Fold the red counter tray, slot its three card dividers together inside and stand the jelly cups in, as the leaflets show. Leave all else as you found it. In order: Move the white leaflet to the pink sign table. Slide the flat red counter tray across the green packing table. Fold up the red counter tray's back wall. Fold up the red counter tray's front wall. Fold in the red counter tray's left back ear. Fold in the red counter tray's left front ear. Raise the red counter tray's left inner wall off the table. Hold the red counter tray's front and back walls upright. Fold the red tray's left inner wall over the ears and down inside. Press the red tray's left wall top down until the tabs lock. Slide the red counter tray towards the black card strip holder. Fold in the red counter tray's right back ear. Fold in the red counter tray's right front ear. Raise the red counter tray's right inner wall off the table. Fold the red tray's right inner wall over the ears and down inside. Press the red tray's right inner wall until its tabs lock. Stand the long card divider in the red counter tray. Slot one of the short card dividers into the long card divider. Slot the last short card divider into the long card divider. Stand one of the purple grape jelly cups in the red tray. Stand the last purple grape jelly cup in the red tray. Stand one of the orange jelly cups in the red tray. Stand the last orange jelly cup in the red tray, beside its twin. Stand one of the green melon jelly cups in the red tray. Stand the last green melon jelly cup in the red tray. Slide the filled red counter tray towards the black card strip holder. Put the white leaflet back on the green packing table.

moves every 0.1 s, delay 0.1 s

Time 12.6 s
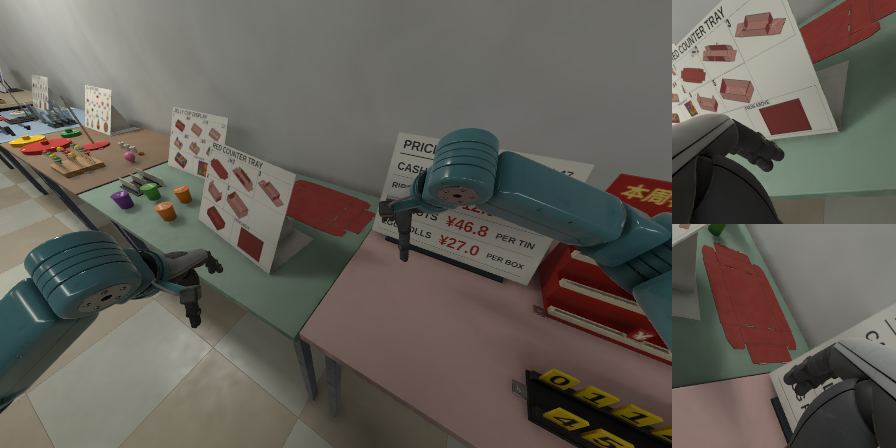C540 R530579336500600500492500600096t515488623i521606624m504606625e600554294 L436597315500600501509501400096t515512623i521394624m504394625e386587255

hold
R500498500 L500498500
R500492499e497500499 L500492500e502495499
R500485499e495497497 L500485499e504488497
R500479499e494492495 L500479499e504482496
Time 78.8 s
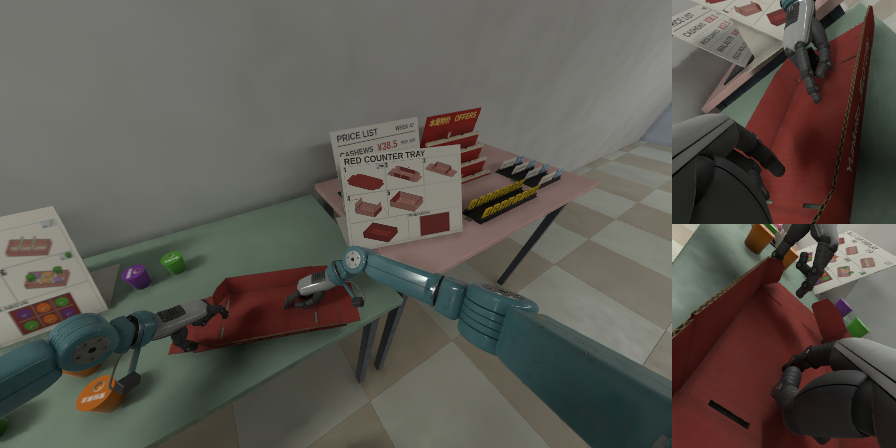C540 R479649338481598500402481500000t533578594i528610621m505540564e562587295 L423637317509599511438514423047t515496623i515411624m506456574e370575234

L519499522495506504500t496499500
L523500518495506504500
L526503511495506505500
Ri497464505 L527505505495506505500t500498500
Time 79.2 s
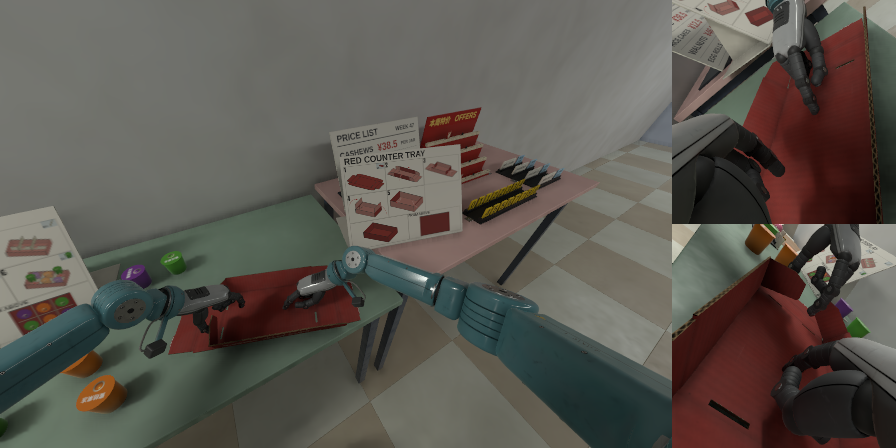C540 R479649338481598500402481500000t533578594i528610621m505540564e562587295 L432636324503600503431504428047t512496623i515411624m506456574e377583245

L527508498495505505500
L525510494496504504500
L516507495498503502500t501498500
L507502497t502499500
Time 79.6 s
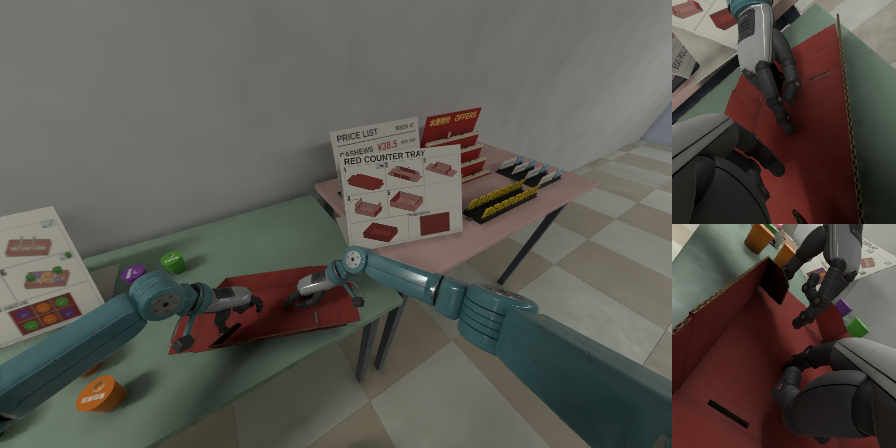C540 R479649338481598499402481500000t533578594i529610621m505540564e562587295 L442639321497600498426497433046t511495623i515411624m506456574e382587250

L501488500
L500475501
L499467502t501500499
L499469501
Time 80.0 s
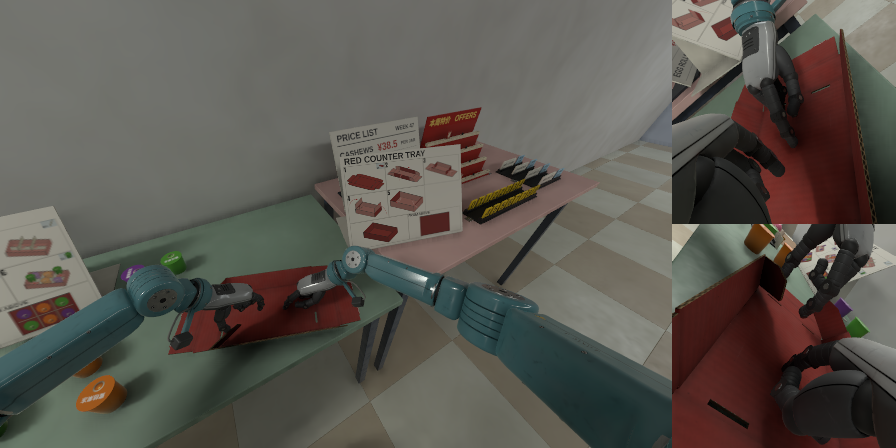C540 R479649338481598500402481500000t533578594i529610621m505540564e562587295 L442630321497600498426497433046t513495623i515411624m506456574e380584251

L500481501t501500500
Lt502501501
hold
hold
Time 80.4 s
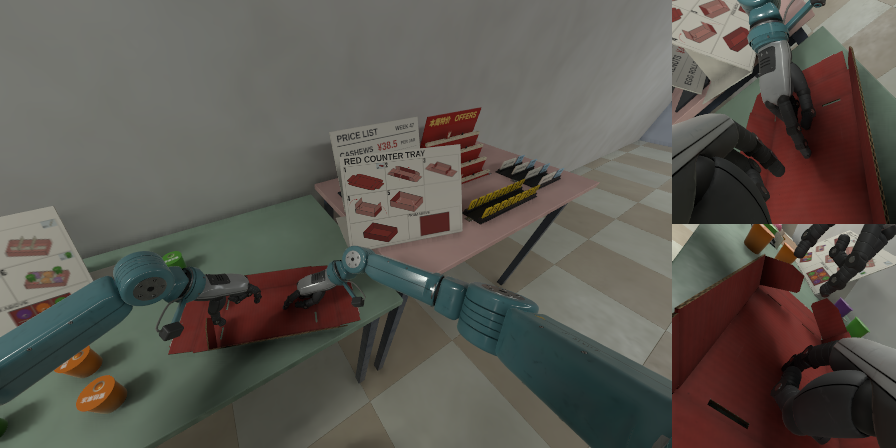C540 R479649338481598500402481500000t533578594i529610621m505540564e562587295 L442625321497600498426497433047t515496623i515411624m506456574e380582252

L499501502
hold
hold
L481504503500507498500t500499498i500502495
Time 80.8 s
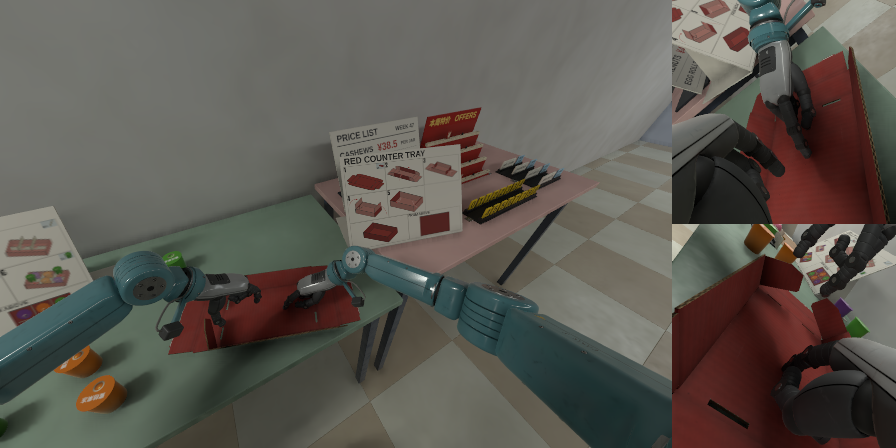C540 R479649338481598500402481500000t533578594i529610621m505540564e562587295 L442625321497600498426497433047t515496623i515411624m506456574e380582252

L462506504501515496500t500494493i500508487
R507525497i496464505 L452507504502518495500t501488484i502511484
L452507504503518495500t501489485i501504492
L453508504503519495500t500497492i501503495
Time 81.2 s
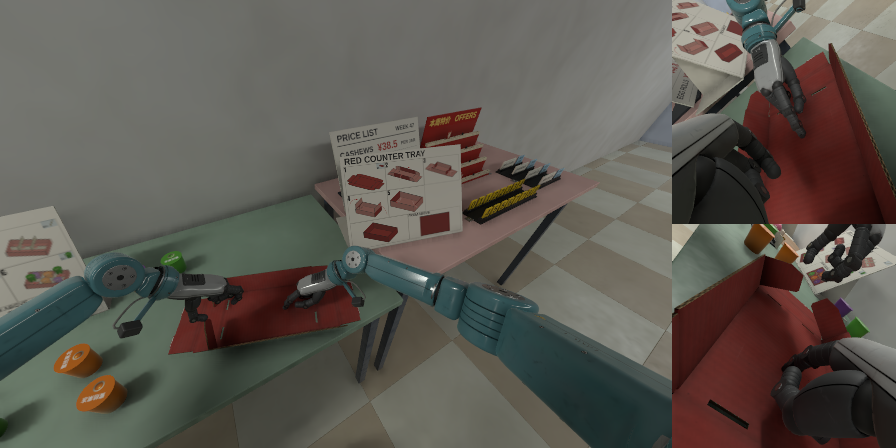C540 R479649338481598500402481500000t533578594i529610621m505540564e562587295 L425627322503600500413503451030t516484610i516422609m506456574e375577247

L453508505502519495500t499502501i500500499
L455509505502519495500t500497499i501506497m500500498
L459511505502518496500t500498498i500501499m500500499
L467517503502513497500t500497499i500503500
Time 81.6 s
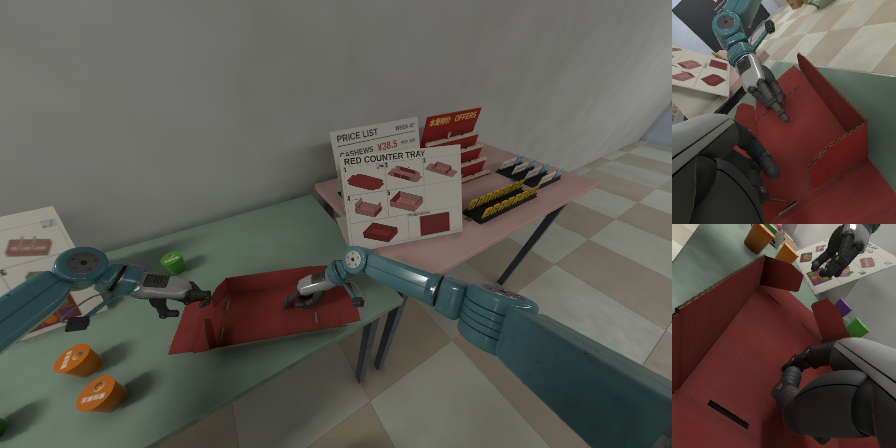C540 R479649338481598500402481500000t533578594i529610621m505540564e562587295 L407631323511599502403511476026t516483607i517425607m506456573e376578251

L476525502501507499500t500500499i499498501m500500501
L485533501500503500500
L491535501
Ri496465505 L497529501
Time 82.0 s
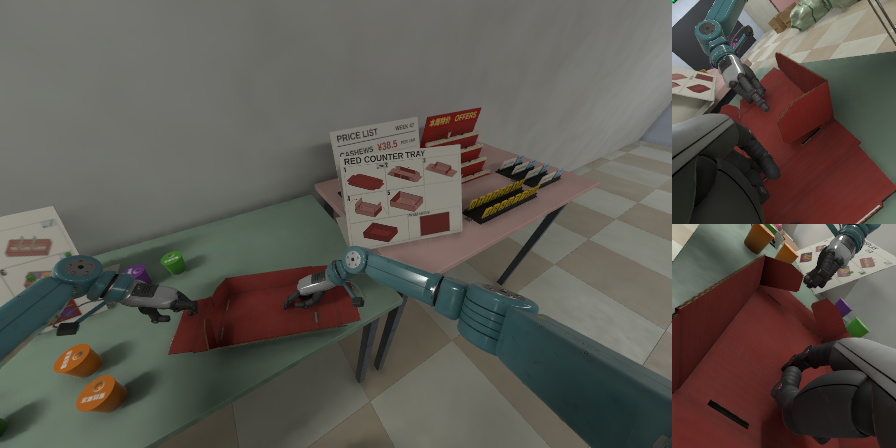C540 R479649338481598500402481500000t533578594i529610621m505540564e562587295 L400642323513599502402513483027t516482606i516424608m506456574e381582256

L501520502
L504513503500500501500
L505510503
R506525497 L507506503
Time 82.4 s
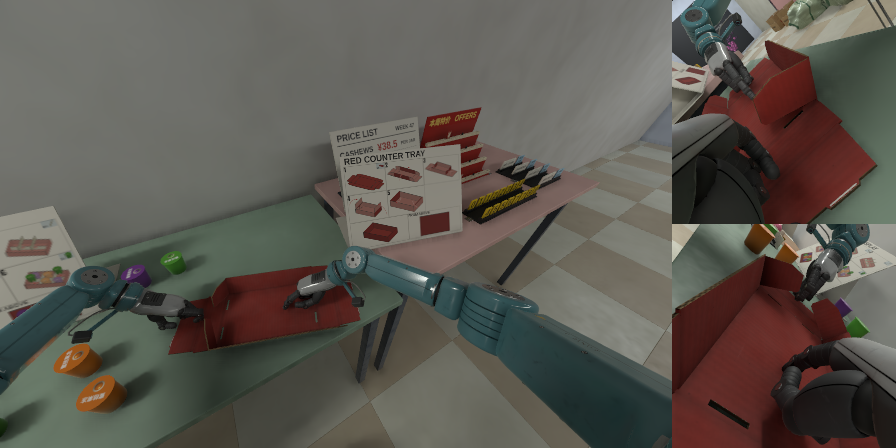C540 R479649338481598500402481500000t533578594i529610621m505540564e562587295 L401648323512599502402512483027t516483606i516423608m506456574e383584257

R504525497 L509503503
R503526497 L509503503
R503526496i496466504 L508502503
R504527496 L508499503t500497499
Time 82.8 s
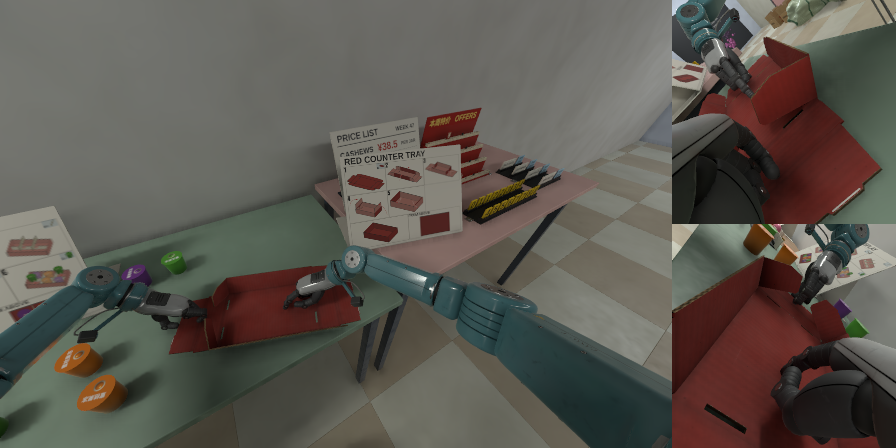C540 R479648338481598500402481500000t533578594i528606622m505540564e562587295 L402648324511599502402511483030t516486607i516423608m506456574e383584257

L509495503t500496499e497497499
L510491503t500495498
Ri496470503 L512489503t500493497
Ri496471503 L515488504t500492496
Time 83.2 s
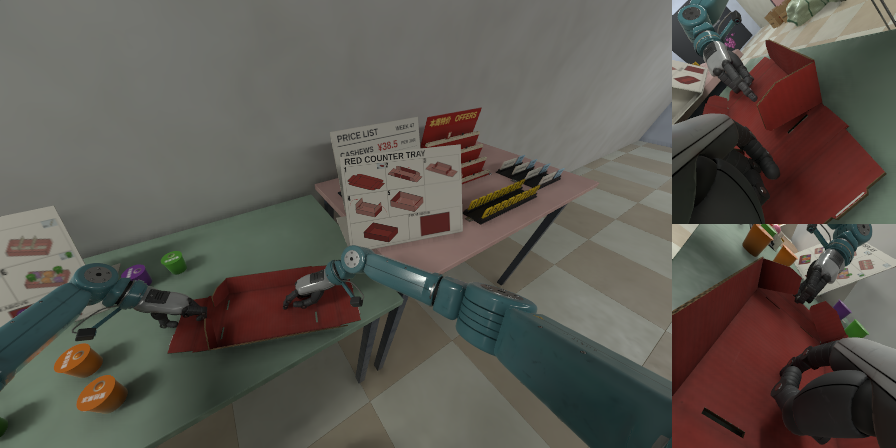C540 R478648338480598499402480500000t533578594i528605623m505540564e562587295 L403645324510599502402511483032t516487609i516423608m506456574e382582256

L516490504
R509528497i497473503 L508495503t500491495
R510528498 L498503501t499490495
R511528498i498474504 L492511500t499491495
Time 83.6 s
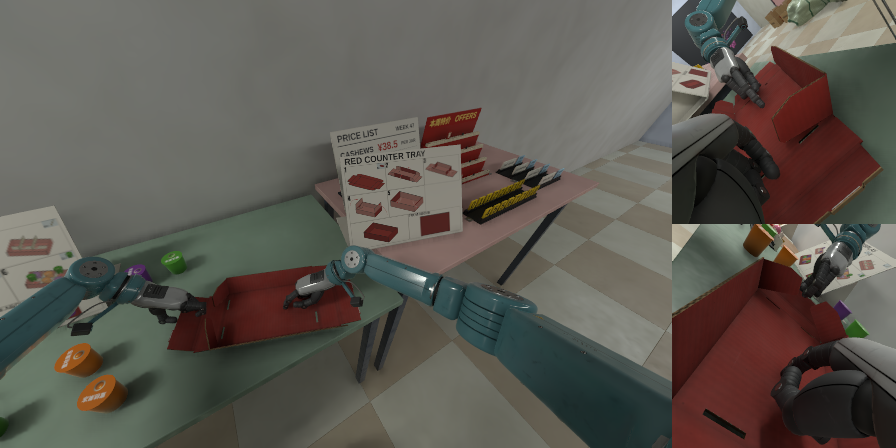C540 R479648338481598499402481500000t533578594i527606622m505540564e562587295 L403642324511599502402511483028t517483607i516423608m506456574e381581255

R510527498 L490515499
R509526498i498472505 L494511500t499497498
Ri498472506 Lt499500499
Lt499502500
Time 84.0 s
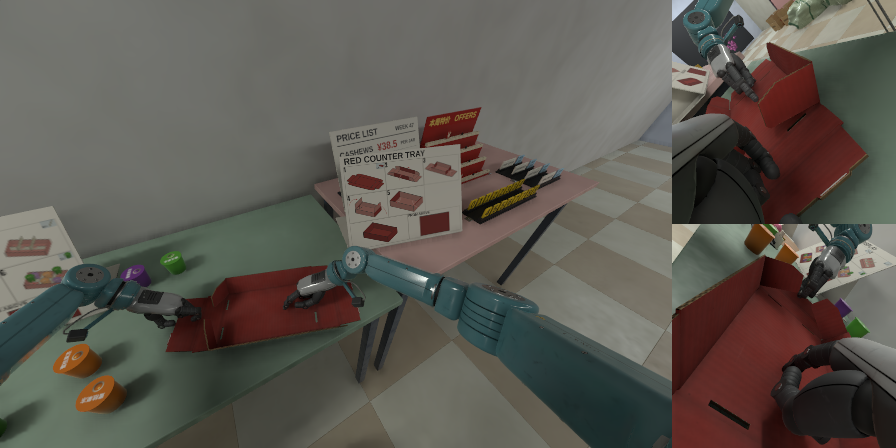C540 R479649338481598500402481500000t533578594i529611621m505540564e562587295 L400646323512599502402512483022t516477604i516423608m506456574e382582256

Lt499503501
Lt500504501
Lt500504501
Lt501503501
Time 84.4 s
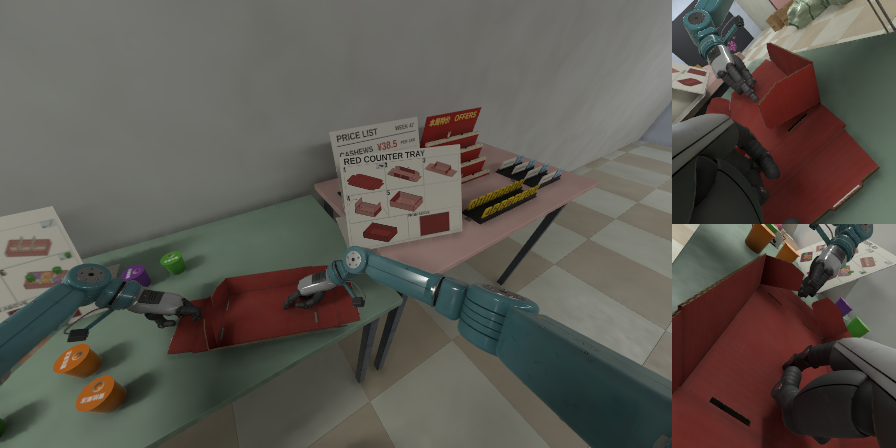C540 R480649338481598500402481500000t533578594i529612621m505540564e562587295 L400645323512599502402512483025t516480605i516423608m506456574e382582256

Ri496469506 L500505502
L502511502t500502501
Ri496468506 L506512503
L509507503
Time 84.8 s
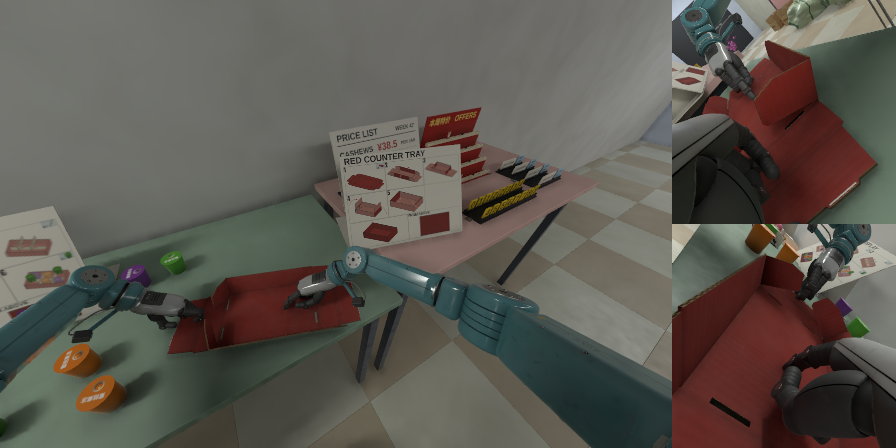C540 R480649338481598500402481500000t533578594i529611621m505540564e562587295 L401648323512599502402512483028t516483607i516423608m506456574e383584257

Ri497468506 L510497503
Ri497468506 L509488503t500498499
L510478503
L512472503t500495497
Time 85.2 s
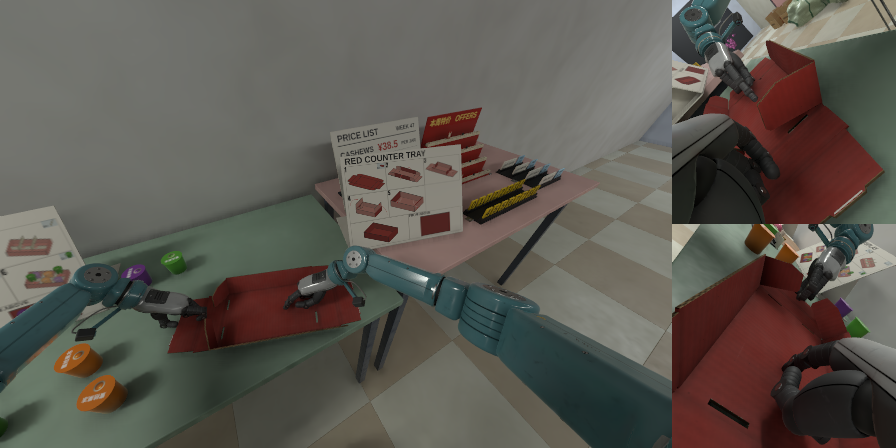C540 R480649338481598500402481500000t533578594i529610621m505540564e563587295 L403643324511599502402511483031t516486608i516423608m506456574e382582255

Ri496468505 L515471504t500494497
L517473505
L521475505t500496498e495492501
L524478505
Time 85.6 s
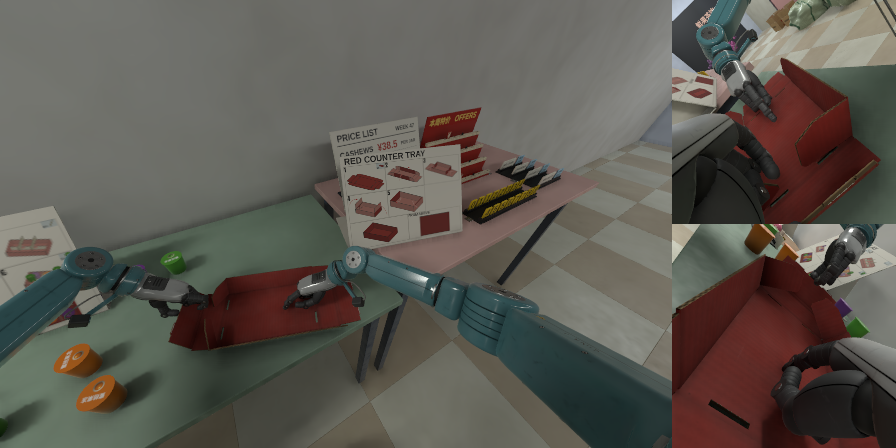C540 R479649338481598500402481500000t533578594i529610621m505540564e562587295 L410632325511599502402512483026t516481606i516423608m506456574e379579254

L527484506t500499499
Ri497468505 L529493507
L530500507t500501500
L530503507
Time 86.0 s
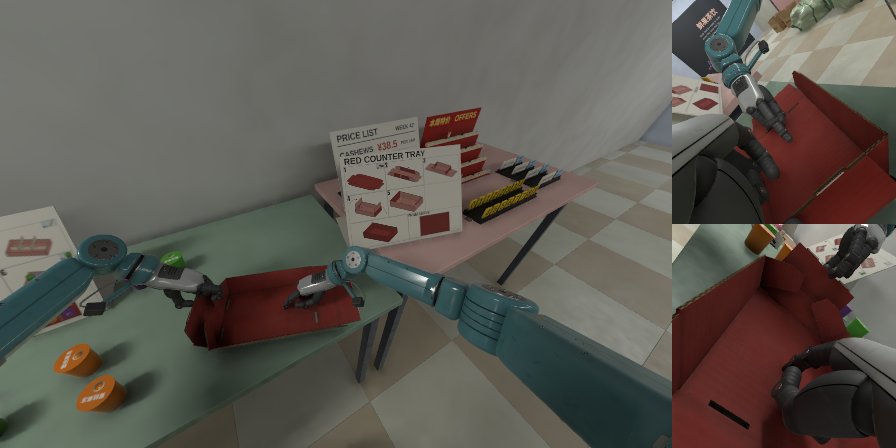C540 R479649338481598500402481500000t533578594i529610621m505540564e562587295 L420627327512599502402512483025t516480605i516423608m506456574e379579256

L528504507t500502501
L525504506
L522507506
Ri497467505 L518511505t500501500
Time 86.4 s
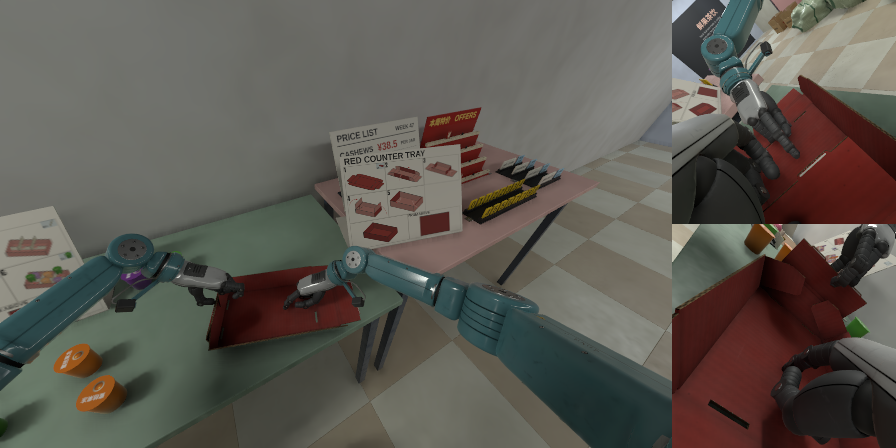C540 R479649338481598500402481500000t533578594i529610621m505540564e562587295 L432628329512599502402512483027t516482606i516423608m506456574e384582260

L512512504
L505508503
L495499501t499501500
L483488499
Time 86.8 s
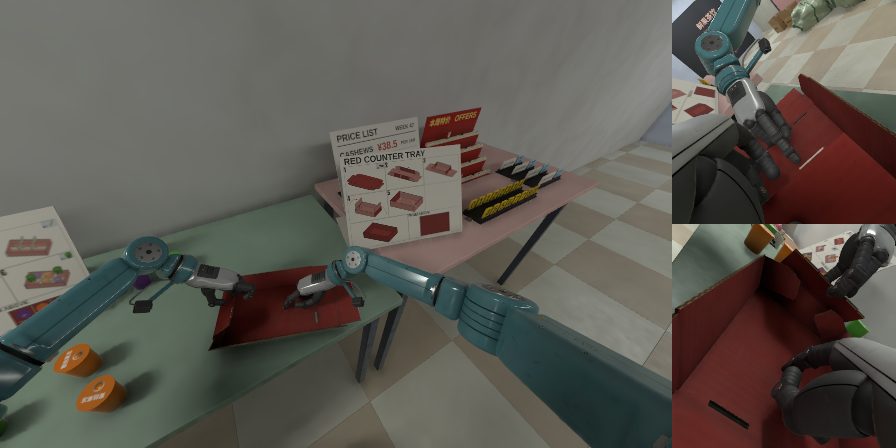C540 R479649338481598500402481500000t533578594i529610621m505540564e562587295 L435630329512599502402512483027t516482606i516423608m506456574e385583260

L472480497
Ri496467505 L465478496t500501500
L463481495
L467487496e487485492
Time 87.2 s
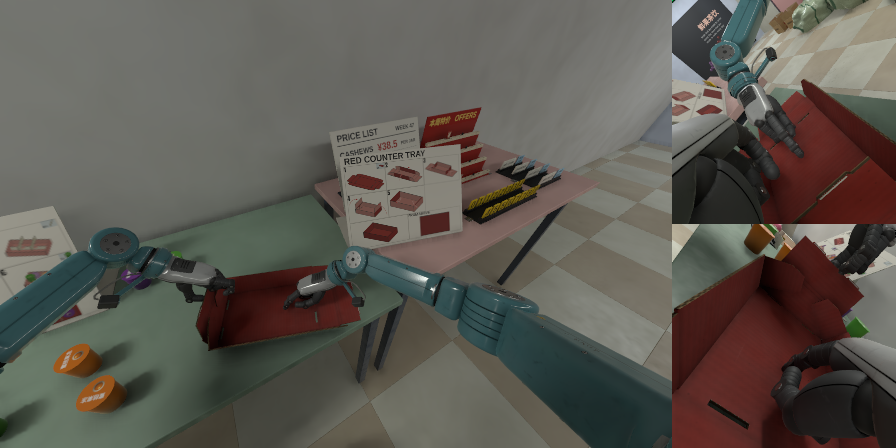C540 R479649338481598500402481500000t533578594i529610621m505540564e562587295 L422621327512599503402512483028t516483607i516423608m506456574e379578257

L477493497t501500500
L489498500t500499500
Lt500499500
hold
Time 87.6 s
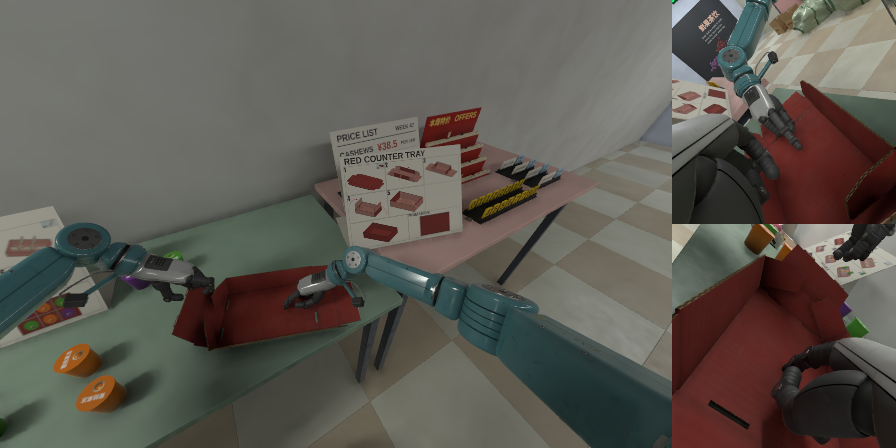C540 R479649338481598500402481500000t533578594i529610621m505540564e562587295 L416619326512599502402512483028t516483607i516423608m506456574e377575255

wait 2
Lt501502503i500497505m500500504
L499501502t502509512i500488514m499497520
Lt501519516i502478516m498475542
Lt497525512i504477509m498452543
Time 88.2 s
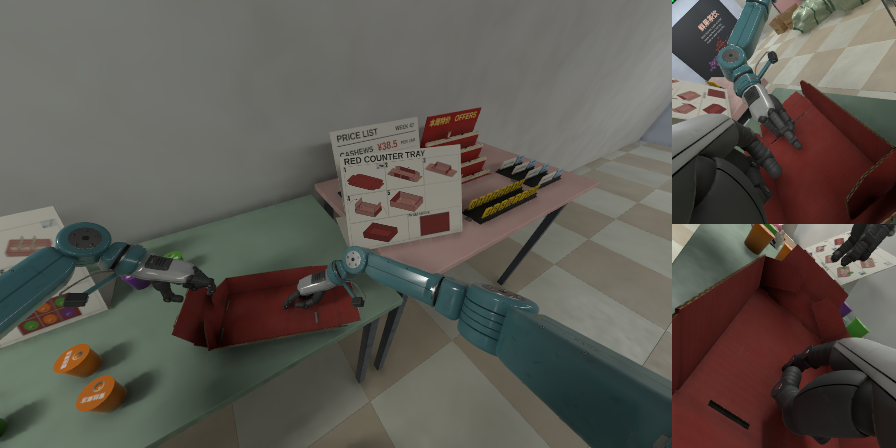C540 R479649338481598500402481500000t533578594i529610621m505540564e562587295 L416619326512599502402512483047t518492619i516409622m505452598e377575255

Lt499519505i505486502m499443527
Lt499510500m500467510
Lt500504499i502499500m500481500
Lm500493499
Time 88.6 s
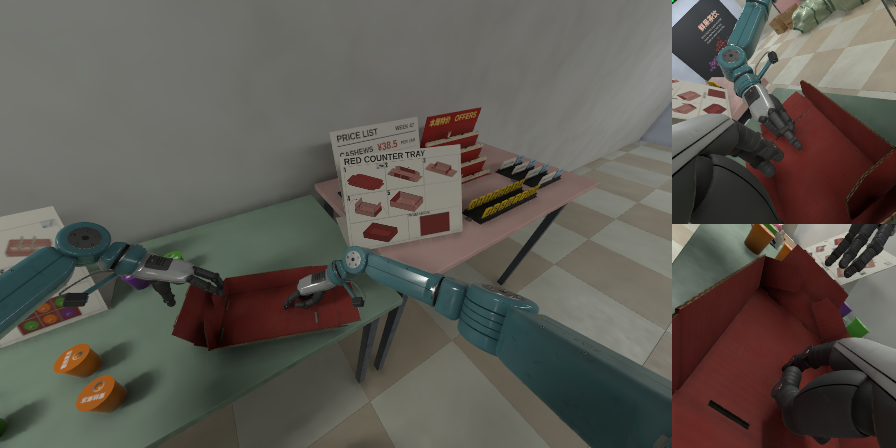C540 R479649338481598500402481500000t533578594i529610621m505540564e562587295 L416619326512599502402512483096t516511623i521394624m504398626e377575255

R507524497 L501502502499499500500t500496501i500502501m500501499
R505518497 L507503503499493501500t500490501i500508501m500510500
R503511497 L514504504499486502500t500493501i500508501m500502500
R502504497 L517503504499482502500t500491502i500507501m500503500
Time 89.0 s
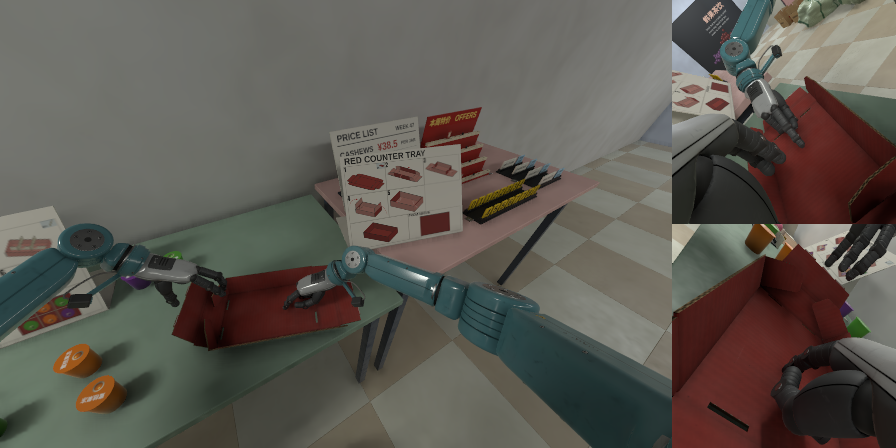C540 R479648337483599499401483500000t533578594i528607622m505540564e563587295 L419619326510599502404511473087t516504624i521402626m504402626e376575253

R502497497i498470504 L518502504498481502500t499498500i500501500m500502500
R506485499i498472502e506483510 L519502504498481502500t500498500i500503500m500505500
R507472500i499481500e511479512 L519503503499481502500t500498500i500502500m500501500
R503465501i501506500e510479511 L519503503499481501500t500484501i500511501m500506500
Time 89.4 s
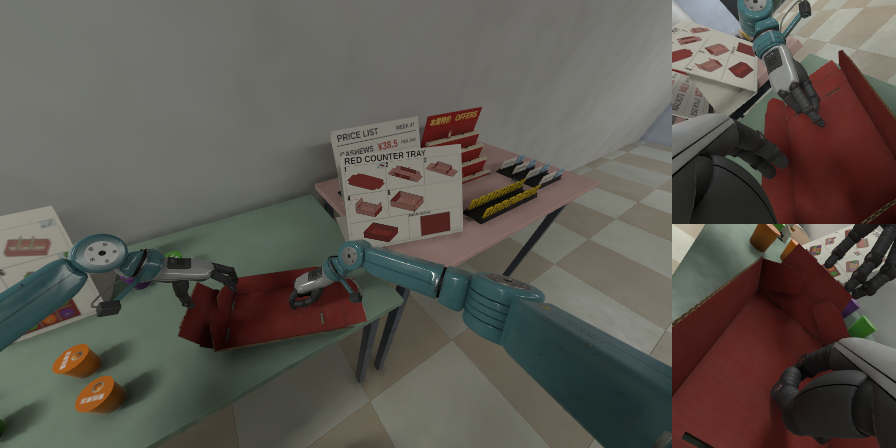C540 R480643336489599500401489500000t533577595i526582626m505540564e564583297 L426620327507600502413507451081t515501625i521405626m504404625e376575251

R500469499500501498500i503523497 L518503503499481501500t500499500i500501500m500501500
R497478500499507498500i503525496 L518505503499481502500t500491500i500506500m500505500
R494486500498514498500i502518496 L517506503499481502500t500508499i500495499m500499500
R493491499498518498500 L516508502499481502500t500507499
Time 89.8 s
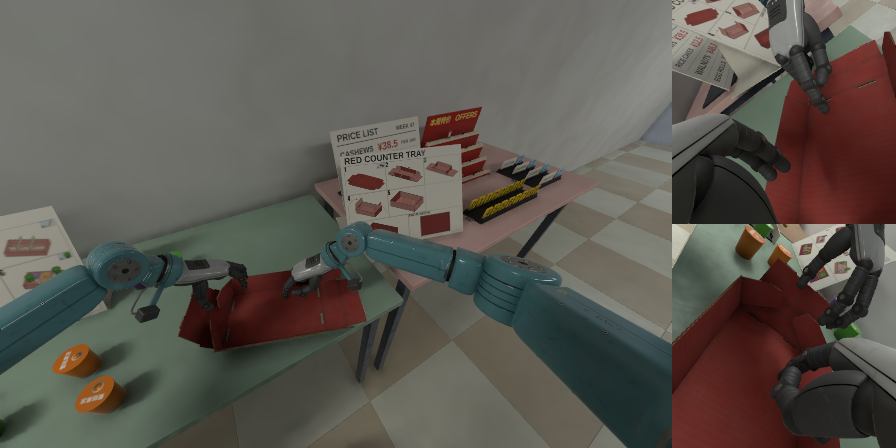C540 R480630336493600500401493510000t533578594i529607622m505540564e568576301 L434622329503600503432504427068t515493626i521411626m504408626e377577251

R492494498499519498500i500503499 L515511502499482501500
R491495498499519498500 L513514502499486501500
R490497497498518499500 L510518502499491501500
R490497498498518499500 L507525501
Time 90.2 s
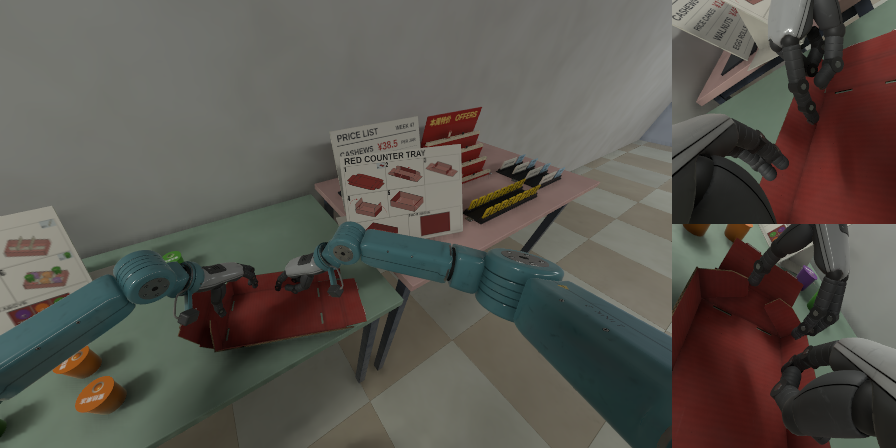C540 R477628335495600500406495533000t533578594i529610621m505540564e568574301 L439626329501600502448502415079t515500625i521406625m504406626e380582252

R491498498499519498500 L504531501
R490498498499519498500e488501501 L501535500
R490498498498518498500 L500536500
R490498498498518498500 L500527500
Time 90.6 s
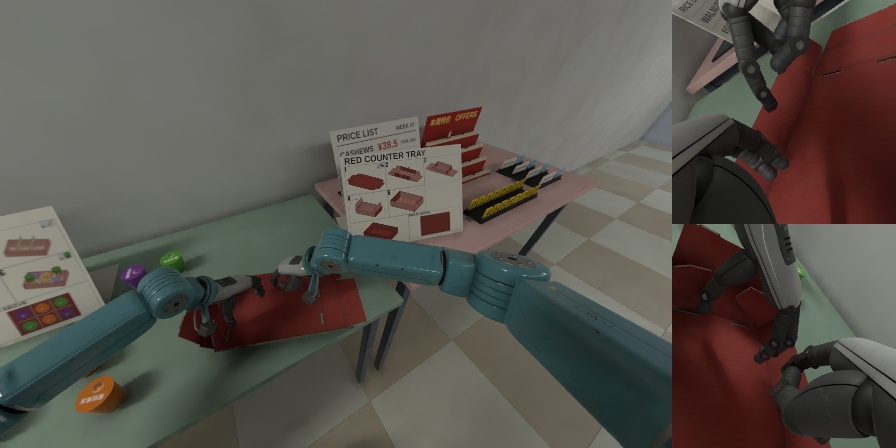C540 R473627335497600499418499557000t533578594i529610621m505540564e565575301 L441639330501600501449502414079t515501625i521406625m504406625e383587251

R490499498499519498500 L500515500
R490498498499519499500 L500508500
R490498499499519498500 L499510499m500499500
R490499499499518498500 L499510499
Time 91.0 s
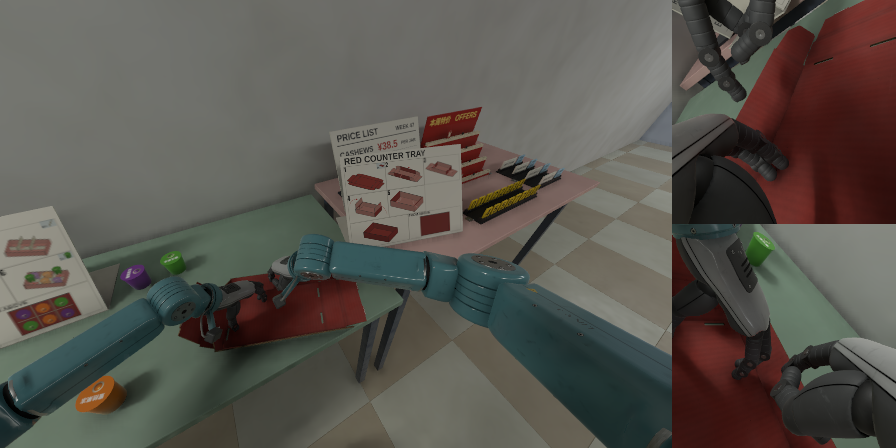C540 R468626334499600497439502579000t533578594i529610621m505540564e555577301 L441644330501600502449502414080t515502624i521406625m504408625e385590251

R490500499499518498500 L499510498500500500500t500498500m500497500
R490499499498518498500
R490499499498519498500e476497498 Lt500497500
R490499498499518498500e476491500 Lt500496501m500496501
